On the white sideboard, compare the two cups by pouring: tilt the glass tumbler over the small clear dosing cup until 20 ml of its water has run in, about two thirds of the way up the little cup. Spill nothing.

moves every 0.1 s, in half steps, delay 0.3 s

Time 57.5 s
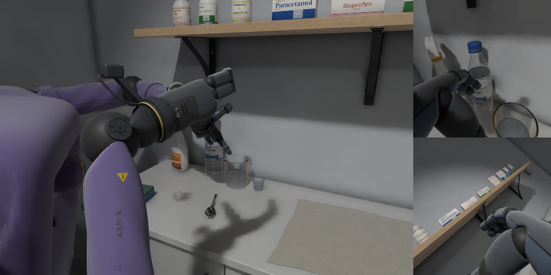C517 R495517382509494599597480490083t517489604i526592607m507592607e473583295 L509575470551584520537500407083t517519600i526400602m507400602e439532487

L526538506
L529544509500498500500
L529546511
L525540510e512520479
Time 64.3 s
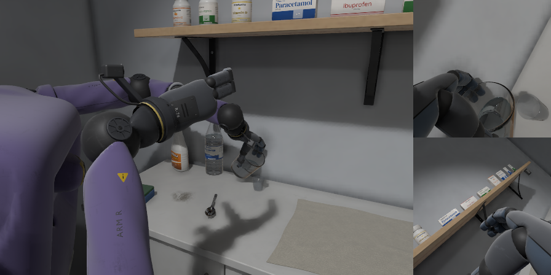C517 R495517382509494599597480490083t517489604i526592607m507592607e473583295 L531586473492596528428514432072t517503606i526415607m507415607e448529475

hold
hold
Lt500480502m500513499
hold
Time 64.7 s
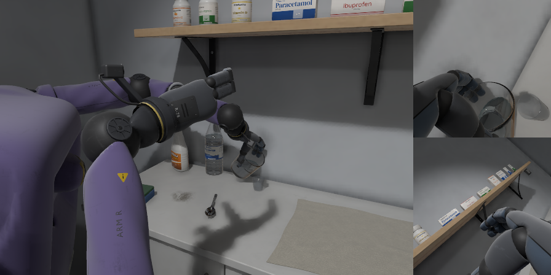C517 R495517382509494599597480490083t517489604i526592607m507592607e473583295 L531586473492596528428514432072t517503606i526416607m507416607e448529475

hold
hold
hold
hold
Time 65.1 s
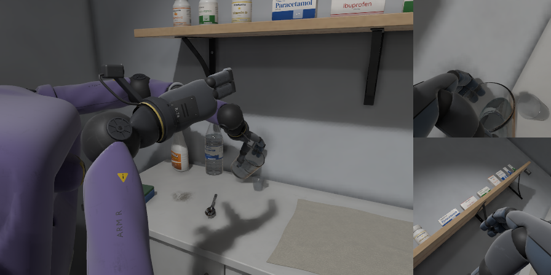C517 R495517382509494599597480490083t517489604i526592607m507592607e473583295 L531586473492596528428514432072t517503606i526416607m507416607e448529475

hold
hold
hold
hold
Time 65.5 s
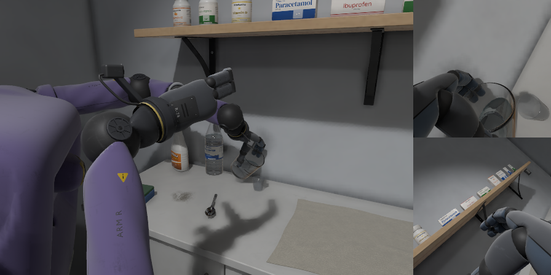C517 R495517382509494599597480490083t517489604i526592607m507592607e473583295 L531586473492596528428514432072t517503606i526416607m507416607e448529475

hold
hold
hold
hold
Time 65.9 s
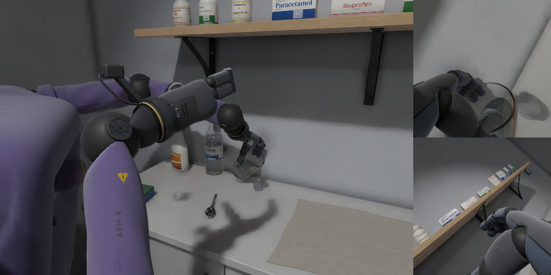C517 R495517382509494599597480490083t517489604i526592607m507592607e473583295 L531586473492596528428514432072t517503606i526416607m507416607e448529475

L498496498504500502500
L498500498508502505500
L498502498511502507500
L498502498513502507500
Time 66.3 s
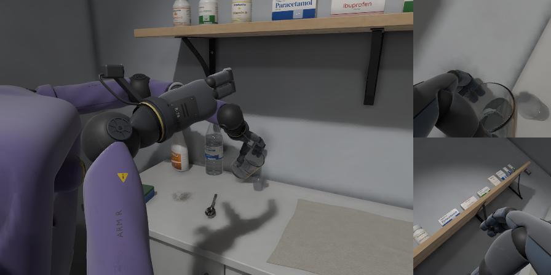C517 R495517382509494599597480490083t517489604i526592607m507592607e473583295 L531586473492595529428514432072t517503606i526416607m507416607e448529474

L500502496513502507500t500480503m500513500e513504471
L500502496513504507500
L498500496512504505500
L498502498512502505500t500479503i500525499
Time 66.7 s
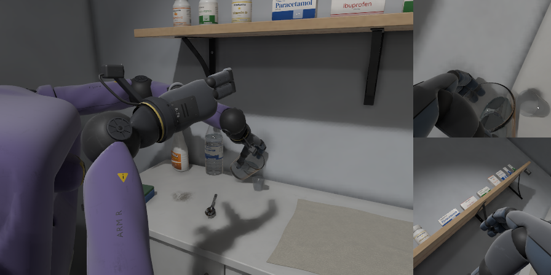C517 R495517382509494599597480490083t517489604i526592607m507592607e473583295 L532588473487592537426516435073t516504606i526416607m507416607e450530470

L498500498510500505500
L498498498
hold
L496496500502502500500
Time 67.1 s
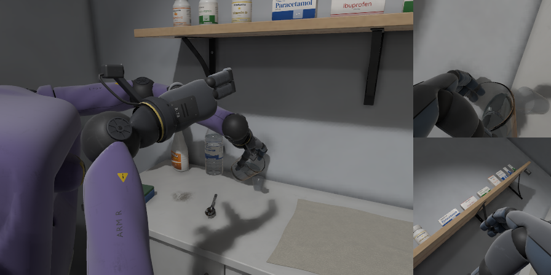C517 R495517382509494599597480490083t517489604i526592607m507592607e473583295 L532589473484588544424518437075t516505606i526415607m507415607e452531466

hold
hold
hold
hold
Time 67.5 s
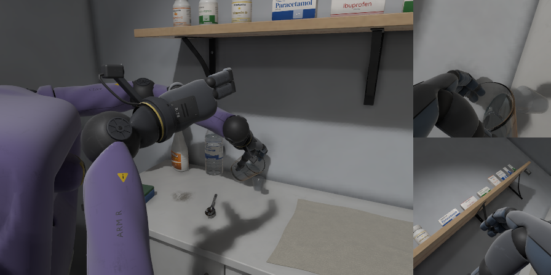C517 R495517382509494599597480490083t517489604i526592607m507592607e473583295 L532589473484588545424518438074t516505606i526415607m507415607e452532466

hold
hold
hold
Lt501480502
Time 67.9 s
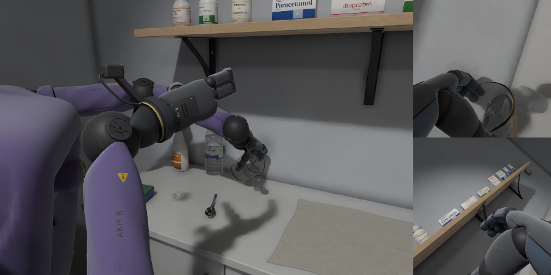C517 R495517382509494599597480490083t517489604i526592607m507592607e473583295 L532589473484588545424518438074t516505606i526415607m507415607e452532466

hold
hold
hold
hold
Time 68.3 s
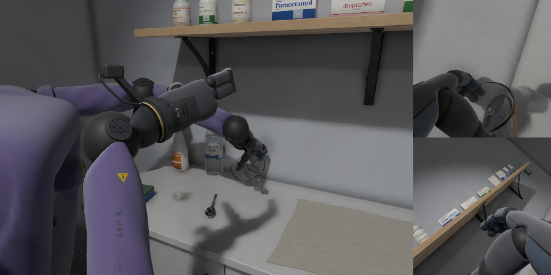C517 R495517382509494599597480490083t517489604i526592607m507592607e473583295 L532589473484588545424518438072t516504606i526416607m507416607e452532466

Lt501480502
hold
hold
hold
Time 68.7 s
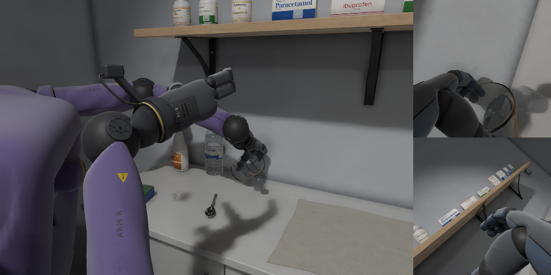C517 R495517382509494599597480490083t517489604i526592607m507592607e473583295 L532589473484588545424518438071t516504606i526417607m507417607e452532466

hold
hold
hold
hold
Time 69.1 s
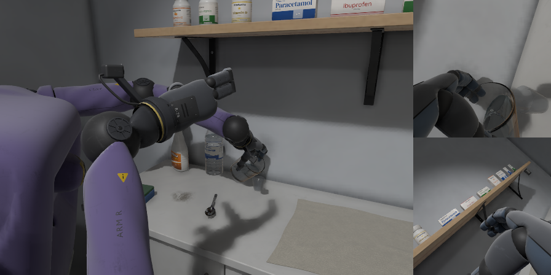C517 R495517382509494599597480490083t517489604i526592607m507592607e473583295 L532589473484588545424518438071t516504606i526417607m507417607e452532466

hold
hold
hold
L498494500502500502500
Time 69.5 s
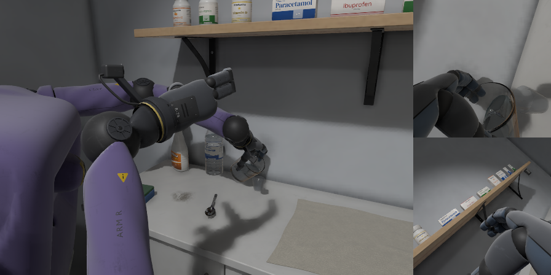C517 R495517382509494599597480490083t517489604i526592607m507592607e473583295 L532589473484588545424518438071t516504606i526417607m507417607e452532466

L498492502504500502500
L496492502506500503500
L496492502508502505500
L496492500508502505500
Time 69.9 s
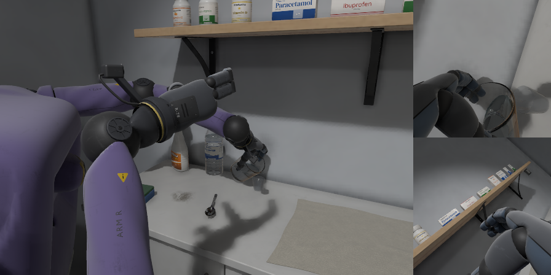C517 R495517382509494599597480490083t517489604i526592607m507592607e473583295 L532589473483587546424518438071t516504606i526417607m507417607e452532466

L498492500508502503500t502480503
L498492500506502503500
L496494500504500502500
hold
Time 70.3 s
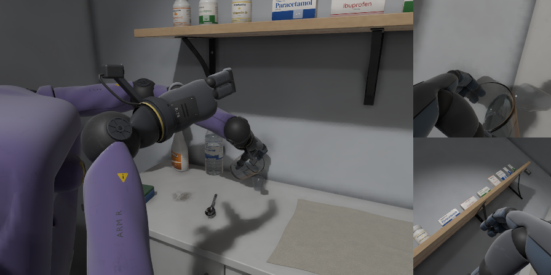C517 R495517382509494599597480490083t517489604i526592607m507592607e473583295 L532588474482584551422519440072t516504606i526417607m507417607e453532464

hold
hold
hold
hold
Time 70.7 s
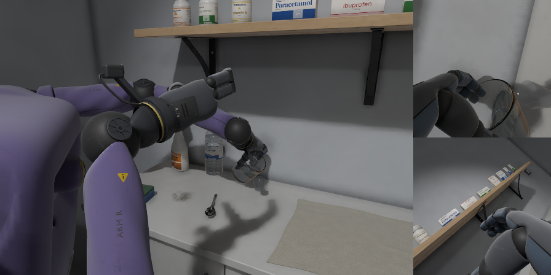C517 R495517382509494599597480490083t517489604i526592607m507592607e473583295 L532588474481583552422519440072t517505606i526417607m507417607e453532464

hold
hold
hold
hold
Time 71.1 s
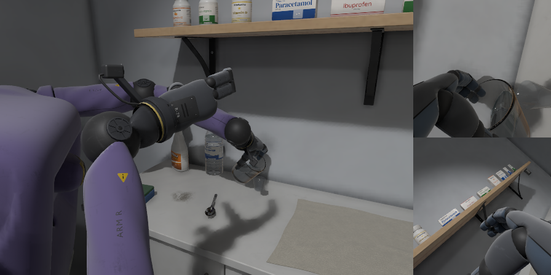C517 R495517382509494599597480490083t517489604i526592607m507592607e473583295 L532588474481583552422519440072t517505606i526417607m507417607e453532464

hold
hold
hold
hold
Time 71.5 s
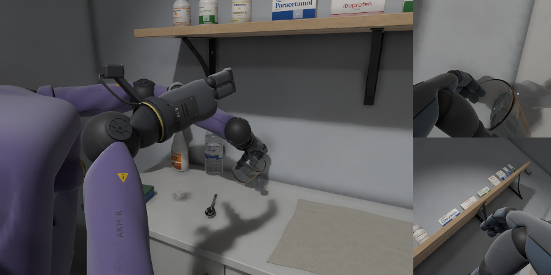C517 R495517382509494599597480490083t517489604i526592607m507592607e473583295 L532588474481583552422519440072t517505606i526417607m507417607e453532464

hold
hold
hold
L496492502498500498500
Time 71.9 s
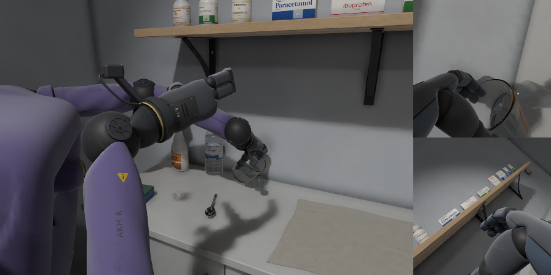C517 R495517382509494599597480490083t517489604i526592607m507592607e473583295 L532588474481583552422519440072t517505606i526417607m507417607e453532464

L494490503494500495500
L489490507493500491500
L487490507489500489500
L483488506487498487500
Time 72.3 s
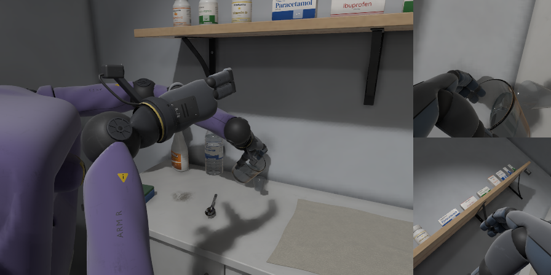C517 R495517382509494599597480490083t517489604i526592607m507592607e473583295 L531588474482584551422520440072t517505606i526417607m507417607e452531465

L480488504485496485500t500479502
L478490500485494485500e483486529
L478490498485492485500
L476492496486492483500
